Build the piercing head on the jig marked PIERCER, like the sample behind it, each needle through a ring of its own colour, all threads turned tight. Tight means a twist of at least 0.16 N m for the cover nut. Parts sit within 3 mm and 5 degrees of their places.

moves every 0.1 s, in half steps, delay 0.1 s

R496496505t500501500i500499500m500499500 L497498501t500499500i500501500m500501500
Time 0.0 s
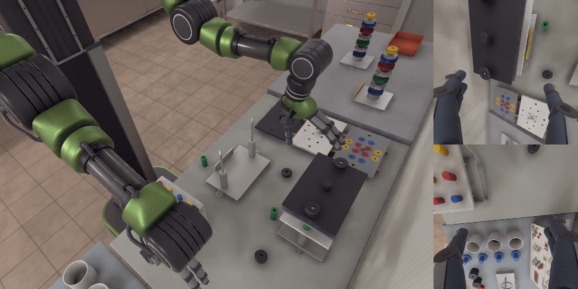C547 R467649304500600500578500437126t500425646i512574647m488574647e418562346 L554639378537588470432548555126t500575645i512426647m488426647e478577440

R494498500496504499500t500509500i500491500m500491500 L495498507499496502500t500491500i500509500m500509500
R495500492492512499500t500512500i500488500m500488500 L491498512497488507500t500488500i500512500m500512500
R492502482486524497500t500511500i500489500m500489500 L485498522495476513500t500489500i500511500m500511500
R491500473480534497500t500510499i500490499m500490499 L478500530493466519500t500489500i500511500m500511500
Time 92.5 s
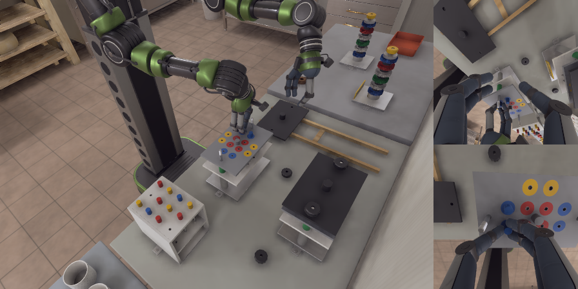C547 R509656414498600496449496414002t500490645i512509646m488510646e424590440 L552637424480598490526496404043t500531645i512471647m488471646e496583508

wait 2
Rt500504499i500498500m500496499
R497500501t500499500i500499500m500499500
Rt500498500i500501500m500501500
Rt500497500i500503500m500503500
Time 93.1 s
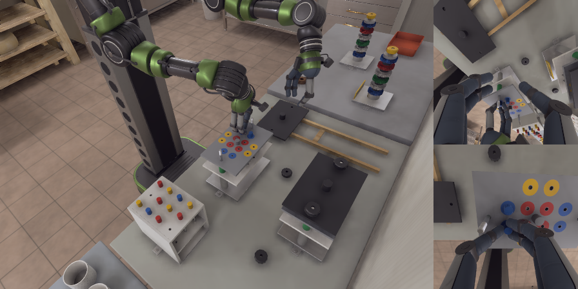C547 R509657414499600496449496414003t500489645i512509646m488510647e424590440 L552637424480598490526496404043t500531645i512471647m488471646e496583508

R499500502499500502500
Ri500503500
R499498502
R497498501500500500500t500499500m500501500
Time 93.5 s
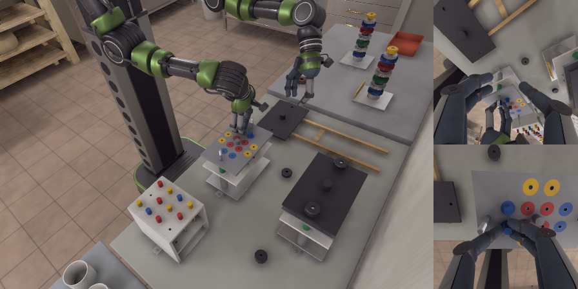C547 R509657414498600496449496414009t500487645i512512646m488513647e424590440 L552637424480598490526496404043t500531645i512471647m488471646e496583508

R497496501t500498500i500502500
R497492501m500501500
R497478501
R497458501
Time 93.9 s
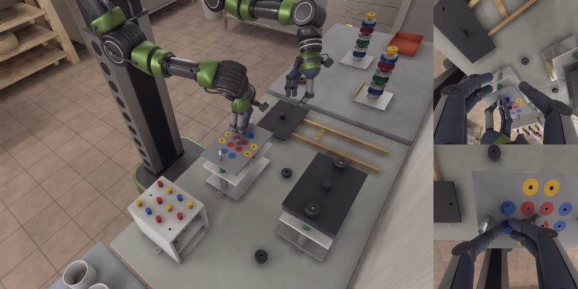C547 R509656414498600496449496414012t500485645i512514646m488514647e424590440 L552637424480598490526496404043t500531645i512471647m488471646e496583508

R493440495500502500500t500498500i500502500m500502500
R482430487500506500500
R461440468500512500500
R435460445501520498500
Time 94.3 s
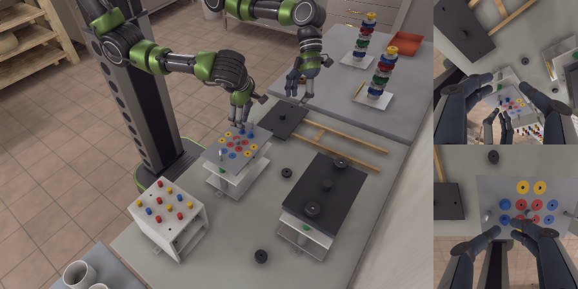C547 R508648413498600496447496415015t500483645i512515646m488515647e423590441 L552637424480598490526496404043t500531645i512471647m488471646e496583508

R413480424501528498500
R398494412501534498500
R392498406501536498500
R391500405501536498500
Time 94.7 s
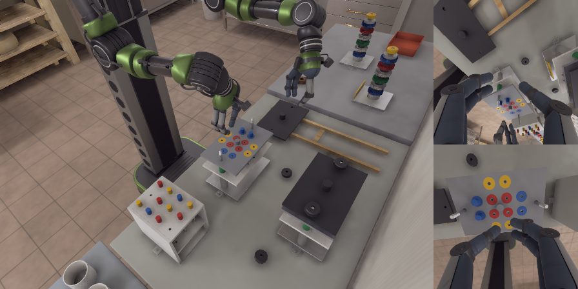C547 R493644400499600497433497425016t500483645i512516646m488516647e413593441 L552637424480598490526496404043t500531645i512471647m488471646e496583508

R389502404501536498500
R389502404500536500500 L499498502
R391500405500536500500
R391500405500536500500
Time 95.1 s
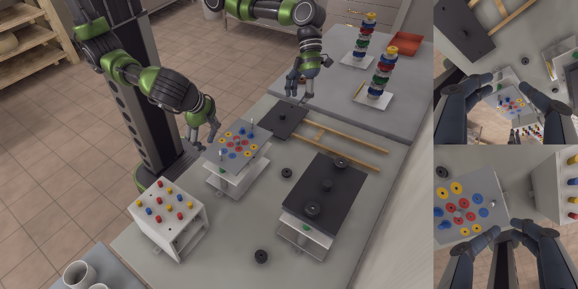C547 R476645385499600498420498440016t500483645i512516646m488516647e405595440 L552637424480598490526496404043t500531645i512471647m488471646e496583508

R391500405501538498500
R391502405501538498500
R391502405500536500500
R391500405502536501500
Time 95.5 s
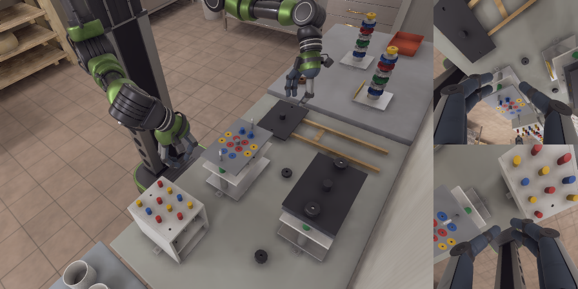C547 R459645370500600499410500457016t500483645i512516646m488516647e401595438 L552637424480598490526496404043t500531645i512471647m488471646e496583508

R391500405502536501500
R391500405500536500500
R398508414500534500500
R414520429500528500500
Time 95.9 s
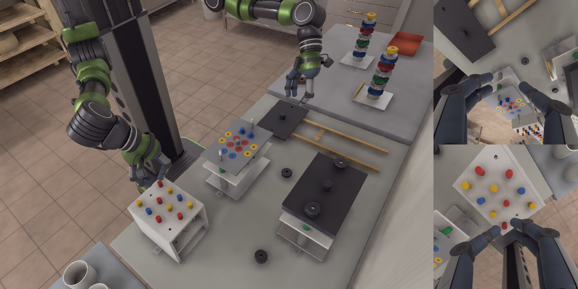C547 R442646355501600500403501475016t500483645i512516646m488516647e398594433 L552637424480598490526496404043t500531645i512471647m488471646e496583508

R438538449500520500500
R464558471
R483564487
R494556498
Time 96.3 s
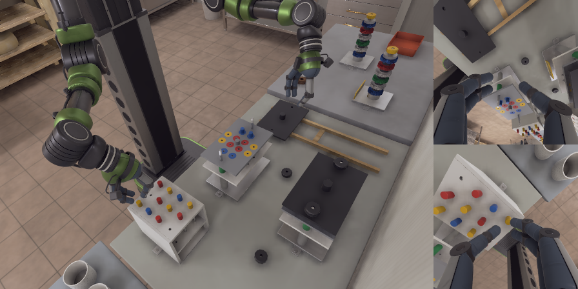C547 R434652348501600501401501483016t500483645i512516646m488516647e397593430 L552637424481598490526496404043t500531645i512471647m488471646e496583508

R499540504
hold
hold
hold
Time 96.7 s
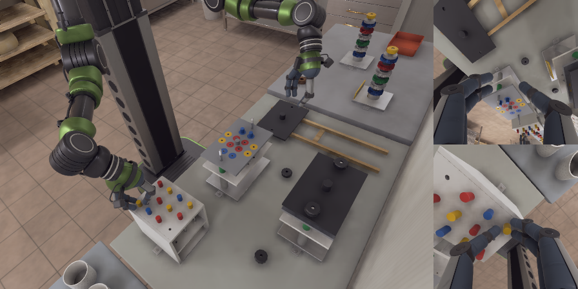C547 R434658348501600500401501484016t500483645i512516646m488516647e397593429 L552637424480598490526496404043t500531645i512471647m488471646e496583508

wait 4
R501498503
hold
hold
R501496503t500504500i500496500m500495500
R501494503
Rt500504500i500496500m500495500
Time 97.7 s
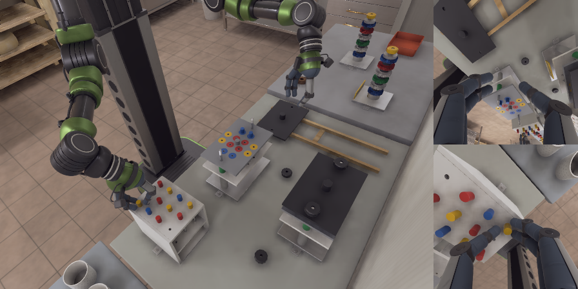C547 R434658348501600500401501484015t500484645i512515646m488515647e397593429 L552637424480598490526496404043t500531645i512471647m488471646e496583508

R501492503t500504500i500496500m500494500
R499472502t500504500i500496500m500494500
R499446504t500499500i500495500m500494499
R499410502t500502499i500499499m500498499
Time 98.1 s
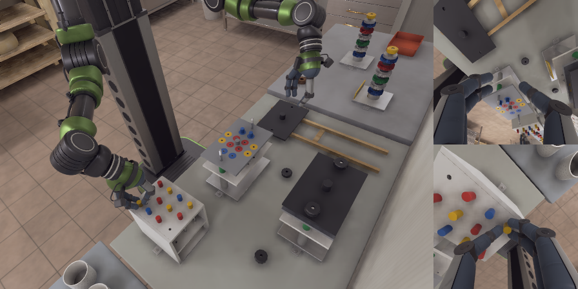C547 R435656348501600500401501484005t500488646i512511647m488509648e397593429 L552637424480598490526496404043t500531645i512471647m488471646e496583508

R499382504t500506497i500497498m500497497
R499362502t500510496i500496498m500496498
R500356504i500495498m500495498
R505364508m500495498
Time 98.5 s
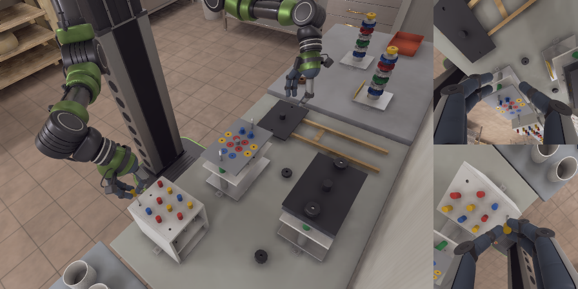C547 R435642348501600500401501484003t500489645i512510646m488508646e397593429 L552637424480598490526496404043t500531645i512471647m488471646e496583508

R518380515i500494498
R544410530501496503500
R574438547499492502500i500493497
R600460564499488502500t500504499i500495498m500497499
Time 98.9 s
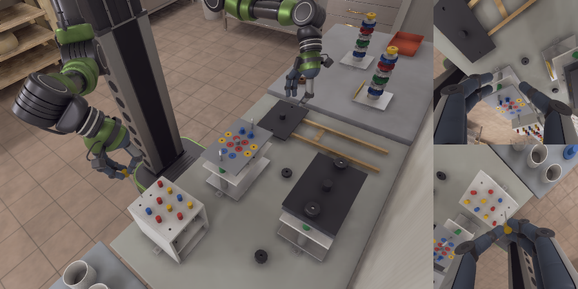C547 R438621351500600500401500483002t500490644i512511646m488507646e399592427 L552637424481598490526496404043t500531645i512471647m488471646e496583508

R615472574499488502500
R623476577499486502500
R625478577499486502500
R625478577500486500500
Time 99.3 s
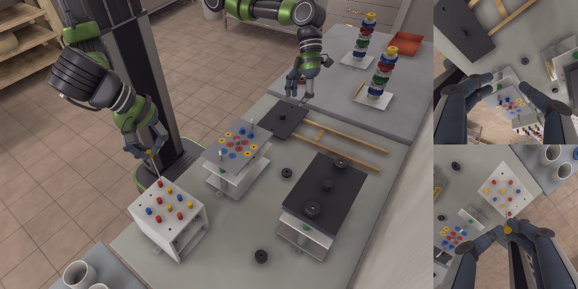C547 R456617361499600499403498476003t500489645i512510646m488507646e405592429 L552637424481598490526496404043t500531645i512471647m488471646e496583508

R625478577500486500500
R625480577500486500500
R625480577500486500500
R624478579500486500500
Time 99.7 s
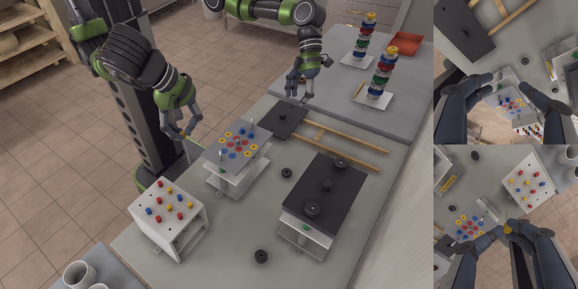C547 R473614371498600499405498470003t500489645i512510646m488507646e410591430 L552637424481598490526496404043t500531645i512471647m488471646e496583508

R624478579499488502500
R624478579499486502500
R625482577499486502500
R623496577500486500500
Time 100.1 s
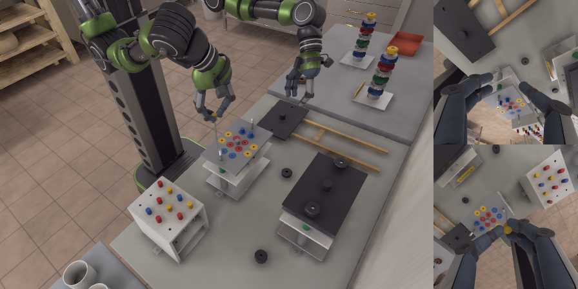C547 R496610384496600499408496462003t500489645i512510646m488507646e423588430 L552637424481598490526496404043t500531645i512471647m488471646e496583508

R616516572500488500500
R596552562500490500500t500505498
R572582547500492500500t500506498i500494498
R543590529t500507497i500493497m500496498
